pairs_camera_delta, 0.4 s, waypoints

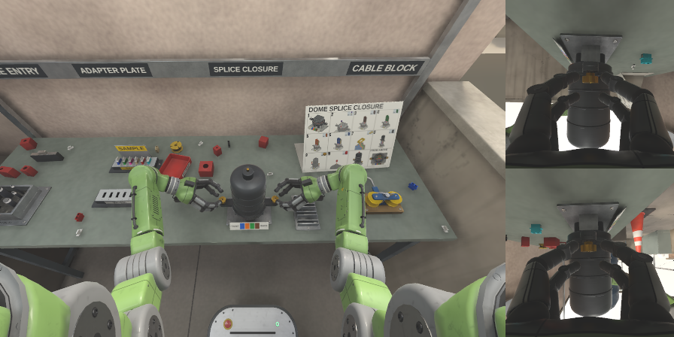R 105 109 792, -85 33 41, 1 79 -62, 31, tips 19 -23 147, 18 24 147, -18 23 147, -18 -24 147. L -134 111 790, 85 32 42, -1 -79 62, 30, tips 19 24 147, 18 -23 146, -18 -24 146, -18 23 147. Base. Head 0 52. Camera 1600, 0 -61 -79

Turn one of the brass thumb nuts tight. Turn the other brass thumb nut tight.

R: position x=-10 y=-15 z=+13 rotation rx=+0.0 ry=+0.1 rz=+0.0 grip=+1 thumb thumb_x=+0 thumb_y=+0 thumb_z=+0 index index_x=+0 index_y=+0 index_z=+0 middle middle_x=+0 middle_y=+0 middle_z=+0 ring ring_x=+0 ring_y=+1 ring_z=+0 | L: position x=+9 y=+14 z=-9 grip=+1 thumb thumb_x=+0 thumb_y=+0 thumb_z=+0 index index_x=+0 index_y=+0 index_z=+0 middle middle_x=+0 middle_y=+0 middle_z=+1 ring ring_x=+0 ring_y=+0 ring_z=+0 | base forward=+0 left=+0 turn_left=+0.0
